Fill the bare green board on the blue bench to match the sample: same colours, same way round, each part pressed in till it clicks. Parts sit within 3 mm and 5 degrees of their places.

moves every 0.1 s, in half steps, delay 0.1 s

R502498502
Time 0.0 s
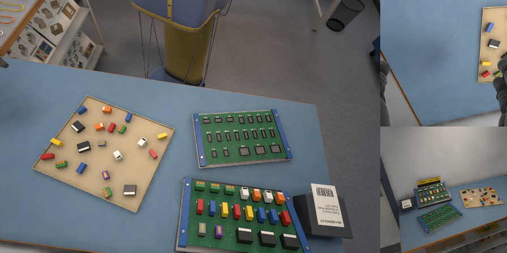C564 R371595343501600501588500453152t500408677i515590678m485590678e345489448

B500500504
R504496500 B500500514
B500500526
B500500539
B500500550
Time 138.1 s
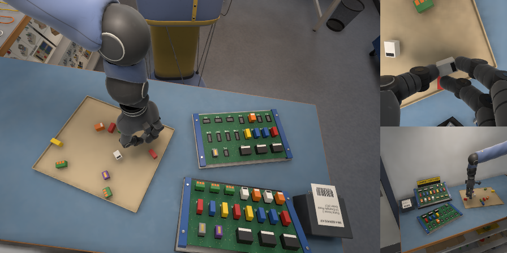C564 R477642309500600500577500563009t500483675i515525679m485505673e384524356

R583464522502488500500t500514495i500476491e558482482
R595466524502484498500e569476483
R599474526504482498500
R597480526504484500500
R597488526502484500500
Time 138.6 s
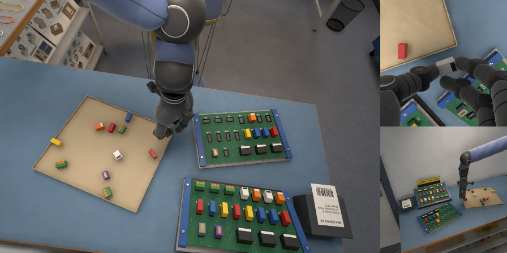C564 R499635315501600503568498573009t500483675i515525679m485505673e400518352

R599496526502482498500e579498482
R599498526504484498500e581500484
R599498528504484498500e583504483
R599498528502482498500e585502487
R599498528502484498500
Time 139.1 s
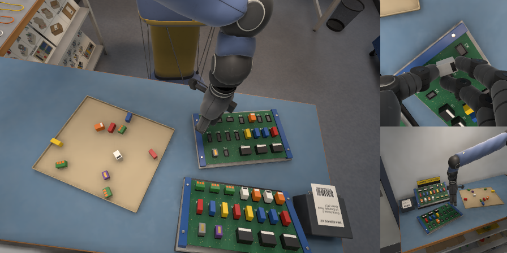C564 R527634321501600506556495583009t500483675i515525679m485505673e423517346

R599498526502484498500
R597498526502482500500
R599502526504484500500e595506500
R599508526504484498500
R597514526502484498500
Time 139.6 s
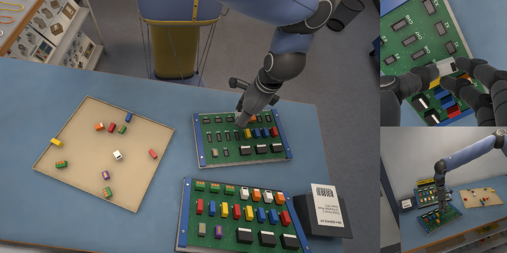C564 R557635329500600510540491591009t500483675i515525679m485505673e455518345

R595520526502484500500
R585522523502486500500
R570520519500488498500e569516509
R548514513500492498500
R527508509500496498500t500513495i500475490m500499500
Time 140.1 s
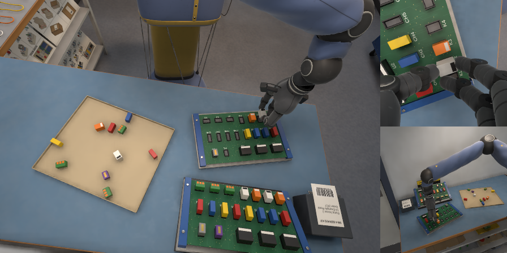C564 R577641333499599511529489595009t500483675i515525679m485505673e474522347

R511504505
hold
R500498502
hold
hold
R498508504500498500500
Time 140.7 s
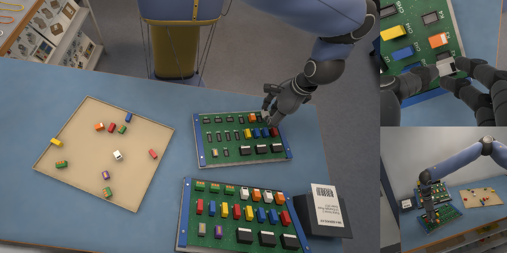C564 R580642334499599511528489595009t500482675i515524678m485504673e477523347

R496518504
R498522502500498502500
R500522502
R500522504
R500520502
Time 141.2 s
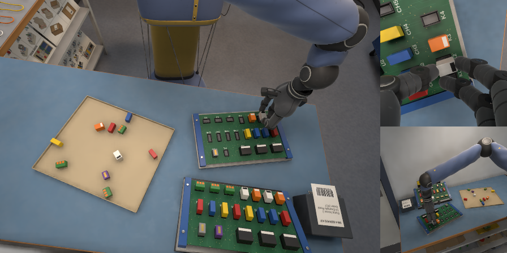C564 R579647334499599512526489596009t500482675i515524678m485504673e478526347

R500518502
R500520504
R500522504
R500516504t500516493i500480494
R500502504
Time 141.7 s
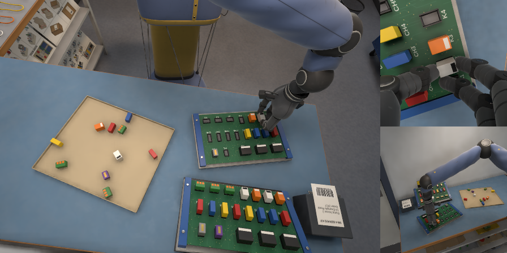C564 R579650334499599511526489596008t500484674i515525678m485504673e479528346

R500488504
R500486504
hold
hold
Rt500517493i500478493
